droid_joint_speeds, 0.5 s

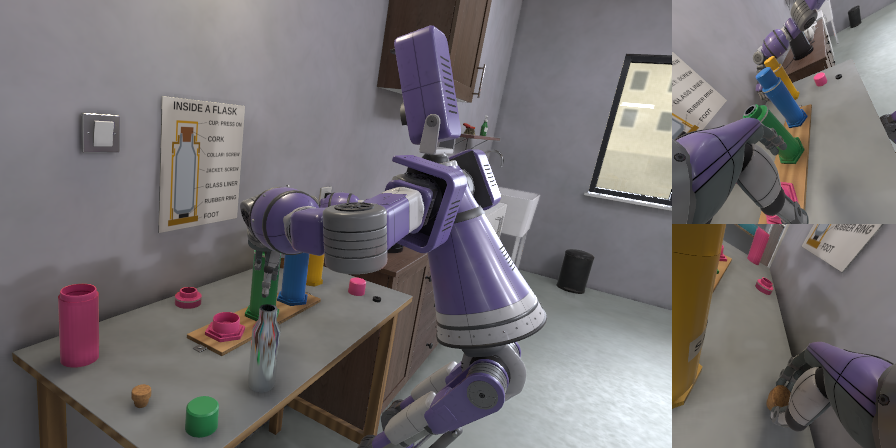R joints 85 29 -59 50 89 -58 -54, 637 -168 35, 0 -1 -100, 50 86 0, 26, tips 15 26 124, 24 67 125, 6 67 125, -10 40 62. L joints 124 102 -107 130 105 -53 -38, 335 299 172, 0 0 -100, -54 84 0, 85, tips 15 3 124, 24 -97 126, 6 -97 126, -10 -40 66. Torso joints 432. Base. Camera -246 1052 571, 47 -85 -24, -85 -51 13

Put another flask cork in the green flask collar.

[0.18, 0.20, -0.07, 0.47, -0.05, -0.13, 0.50, 0.88, 0.000, 0.000, 0.000, 0.000, 0.000, 0.000, 0.000, 0.000, 0.000, 0.000, 0.002, -0.007, 0.00, 0.00, 0.00, 0.00, 0.00, 0.00, 0.00, 0.11, 0.000, 0.000, 0.000, 0.000, 0.000, 0.000, 0.000, 0.000, 0.000, 0.000, 0.000, 0.000, 0.000, 0.000, 0.000, 0.000]
